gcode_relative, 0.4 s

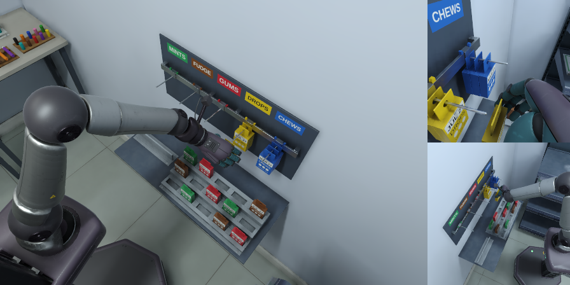R 519 -328 325, 52 -14 -84, -26 -97 0, 53, tips 15 12 124, 21 80 125, 4 80 125, -12 75 122, -27 76 109. Base. Camera 6 -471 1144, 52 20 -83, 42 -91 4

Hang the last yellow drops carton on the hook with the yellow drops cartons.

G91 G1 X24.9 Y-6.4 Z-2.2 A0.7 B0.7 C1.3 S38.2
